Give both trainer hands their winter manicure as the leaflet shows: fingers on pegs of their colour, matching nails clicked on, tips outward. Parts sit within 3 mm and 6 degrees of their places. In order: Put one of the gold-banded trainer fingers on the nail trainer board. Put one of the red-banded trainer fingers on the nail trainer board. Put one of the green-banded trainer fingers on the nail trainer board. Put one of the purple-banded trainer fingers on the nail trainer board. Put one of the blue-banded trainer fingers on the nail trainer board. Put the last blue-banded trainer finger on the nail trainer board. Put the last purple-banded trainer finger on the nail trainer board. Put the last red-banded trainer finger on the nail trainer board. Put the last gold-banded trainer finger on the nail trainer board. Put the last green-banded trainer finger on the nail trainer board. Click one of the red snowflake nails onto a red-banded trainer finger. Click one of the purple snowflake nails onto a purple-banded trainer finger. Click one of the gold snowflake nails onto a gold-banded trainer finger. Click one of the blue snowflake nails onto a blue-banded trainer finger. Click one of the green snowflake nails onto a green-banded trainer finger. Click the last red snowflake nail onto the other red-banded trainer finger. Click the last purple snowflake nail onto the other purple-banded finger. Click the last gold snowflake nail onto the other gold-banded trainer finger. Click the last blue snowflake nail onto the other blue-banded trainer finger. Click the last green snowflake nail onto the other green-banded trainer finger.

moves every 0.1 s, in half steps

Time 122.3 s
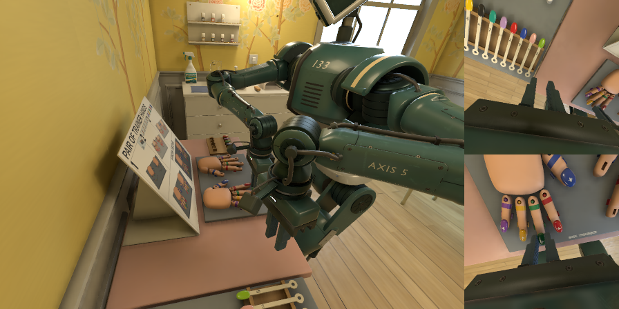C530 R526613390500600500478500597014e491546456 L525590320500600500458500591021e596532292

R498516501
R498518501
R500518500
R500514500
hold
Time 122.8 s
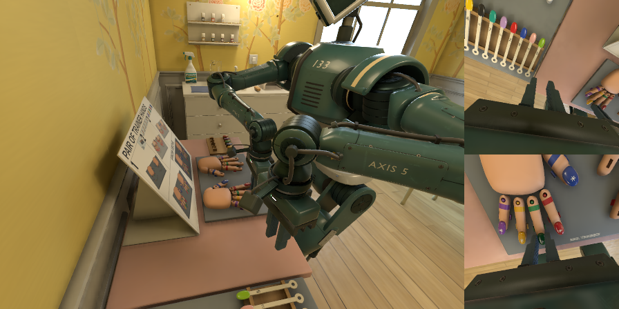C530 R526615390499600500478500597014e491547456 L526589320500600500458500591021e596532292

R498502501
R498494501
R500492500
R500492500
hold
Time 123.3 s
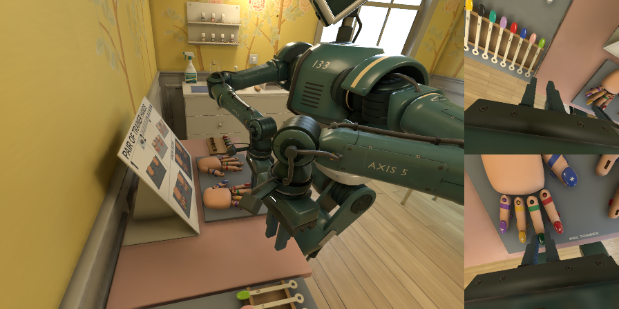C530 R526614390500600500478500597014e491547456 L525590320500600500458500591021e596532292

hold
R500506500
R498512501
R498510501
R500504500500500500510
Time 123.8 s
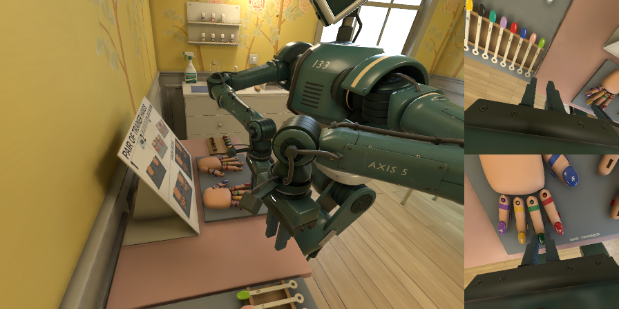C530 R526615390500600500478500597014e491547456 L525589320500600500458500591021e596532292

R500504500500500500507
hold
R500502500
R500496500
R500478500
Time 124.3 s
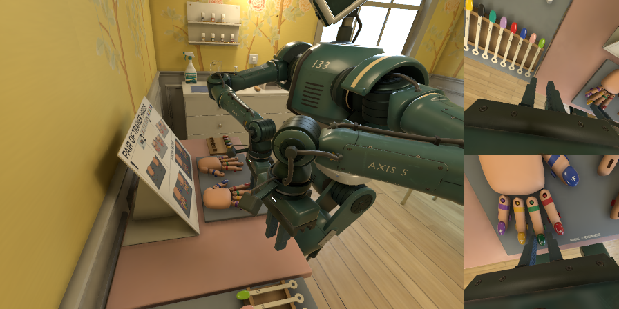C530 R526615390500600500478500597021e491548456 L525590320500600500458500591021e596532292

R497460508
R488460545
R478470582500500500497e475472580
R469486606e477478605
R469496615e484480619
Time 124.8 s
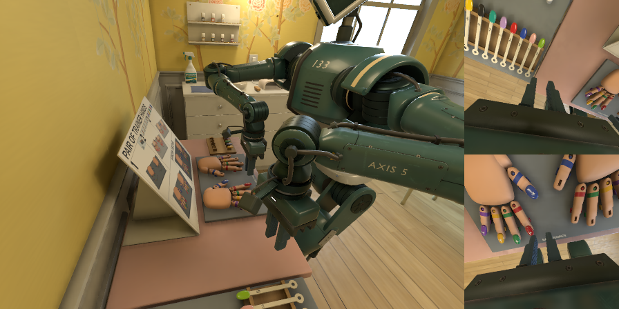C530 R522607405500600500477500597018e487542471 L525589320500600500458500591021e596532292

R468500618
R468500618
R468500618
R468500618
R466500619502500499500
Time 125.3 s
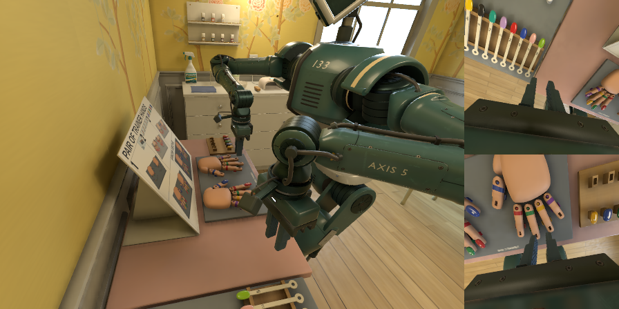C530 R512607440500600499477500597018e490538508 L525590320500600500458500591021e596532292

R469502620e566476635
R469502620
R468500618
R470500617
R470500617502500499500
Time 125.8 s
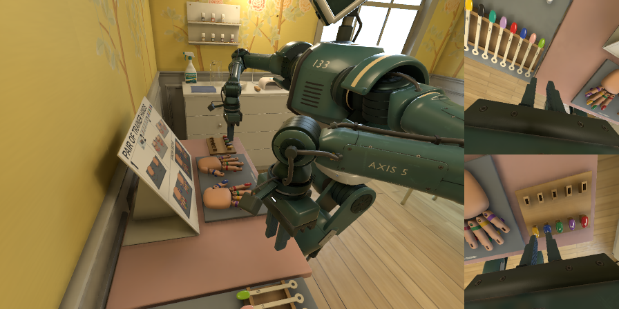C530 R504607468500600499477500597018e514533541 L525590320500600500458500591021e596532292

R469500615
R472504607
R480516577
R489526543
R494520516
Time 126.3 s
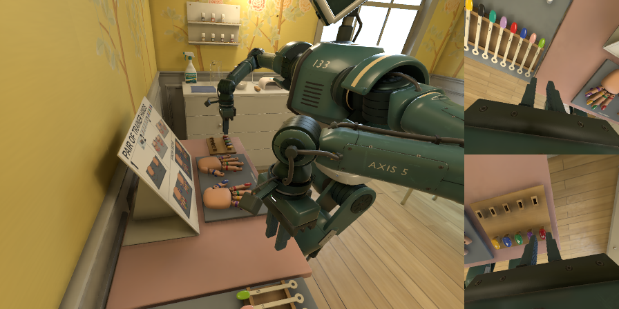C530 R497611491500600500477500597018e535532553 L525590320500600500458500591021e596532292

hold
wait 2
R500500500
R500502500
R500508500
R500514500500498500500
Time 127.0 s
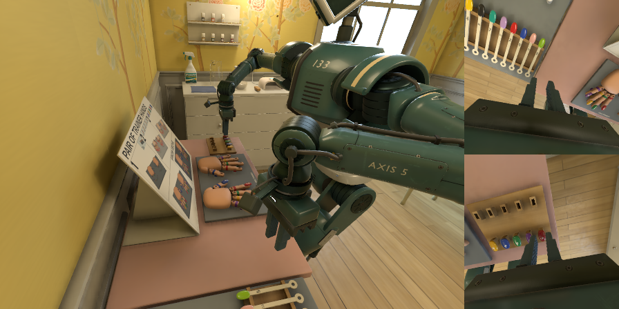C530 R497612492500600500477500597018e534533553 L525590320500600500458500591021e596532292

R500516500
R500514500
R500510500
R500506500
hold
